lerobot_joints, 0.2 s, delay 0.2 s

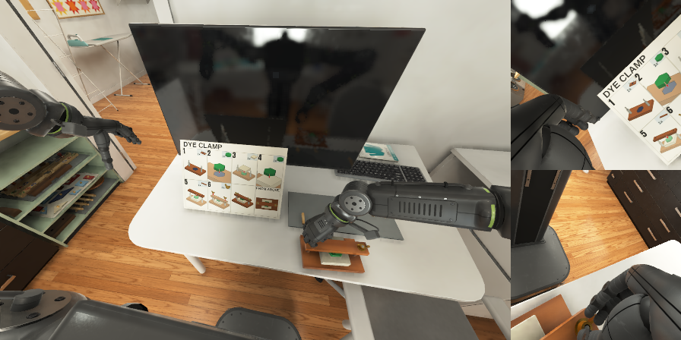R joints 96 48 -122 118 103 -49 -59, 371 -143 129, 10 -20 -97, -45 86 -23, 13, tips 13 27 104, 18 51 105, 3 52 105, -10 52 102, -23 54 92. L joints 32 118 -26 125 99 -50 26, 403 401 383, 0 0 -100, -100 0 0, 81, tips 13 10 103, 18 -89 104, 3 -90 105, -11 -90 102, -24 -88 86. Torso joints 741. Base. Camera 132 14 663, 69 12 -72, 17 -99 0
{"right_j1.pos": 95.8, "right_j2.pos": 47.6, "right_j3.pos": -122.3, "right_j4.pos": 117.6, "right_j5.pos": 102.5, "right_j6.pos": -48.8, "right_j7.pos": -59.1, "right_grip.pos": 16, "right_thumb_x.pos": 12.8, "right_thumb_y.pos": 26.7, "right_thumb_z.pos": 104.4, "right_index_x.pos": 17.6, "right_index_y.pos": 51.5, "right_index_z.pos": 105.0, "right_middle_x.pos": 3.4, "right_middle_y.pos": 52.2, "right_middle_z.pos": 105.4, "right_ring_x.pos": -10.1, "right_ring_y.pos": 52.1, "right_ring_z.pos": 102.2, "right_little_x.pos": -22.8, "right_little_y.pos": 53.5, "right_little_z.pos": 91.6, "left_j1.pos": 32.3, "left_j2.pos": 118.0, "left_j3.pos": -25.9, "left_j4.pos": 124.9, "left_j5.pos": 99.2, "left_j6.pos": -49.9, "left_j7.pos": 26.1, "left_grip.pos": 100, "left_thumb_x.pos": 12.6, "left_thumb_y.pos": 10.4, "left_thumb_z.pos": 103.3, "left_index_x.pos": 17.7, "left_index_y.pos": -89.0, "left_index_z.pos": 104.3, "left_middle_x.pos": 3.4, "left_middle_y.pos": -89.5, "left_middle_z.pos": 105.2, "left_ring_x.pos": -10.6, "left_ring_y.pos": -90.1, "left_ring_z.pos": 102.1, "left_little_x.pos": -23.7, "left_little_y.pos": -87.9, "left_little_z.pos": 85.7, "t1.pos": 741.0, "forward.pos": 0.0, "left.pos": 0.0, "turn_left.pos": 0.0}

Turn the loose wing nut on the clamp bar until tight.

{"right_j1.pos": 95.4, "right_j2.pos": 35.6, "right_j3.pos": -121.0, "right_j4.pos": 108.9, "right_j5.pos": 109.4, "right_j6.pos": -72.8, "right_j7.pos": -119.2, "right_grip.pos": 16, "right_thumb_x.pos": 12.7, "right_thumb_y.pos": 27.1, "right_thumb_z.pos": 104.3, "right_index_x.pos": 17.6, "right_index_y.pos": 50.9, "right_index_z.pos": 104.7, "right_middle_x.pos": 3.3, "right_middle_y.pos": 52.7, "right_middle_z.pos": 105.5, "right_ring_x.pos": -10.1, "right_ring_y.pos": 52.0, "right_ring_z.pos": 102.2, "right_little_x.pos": -22.7, "right_little_y.pos": 53.6, "right_little_z.pos": 91.6, "left_j1.pos": 32.4, "left_j2.pos": 118.0, "left_j3.pos": -26.0, "left_j4.pos": 124.9, "left_j5.pos": 99.3, "left_j6.pos": -49.9, "left_j7.pos": 26.1, "left_grip.pos": 100, "left_thumb_x.pos": 12.6, "left_thumb_y.pos": 10.4, "left_thumb_z.pos": 103.3, "left_index_x.pos": 17.7, "left_index_y.pos": -89.0, "left_index_z.pos": 104.3, "left_middle_x.pos": 3.4, "left_middle_y.pos": -89.5, "left_middle_z.pos": 105.2, "left_ring_x.pos": -10.6, "left_ring_y.pos": -90.1, "left_ring_z.pos": 102.1, "left_little_x.pos": -23.7, "left_little_y.pos": -87.9, "left_little_z.pos": 85.7, "t1.pos": 740.7, "forward.pos": -0.1, "left.pos": 0.0, "turn_left.pos": 0.0}
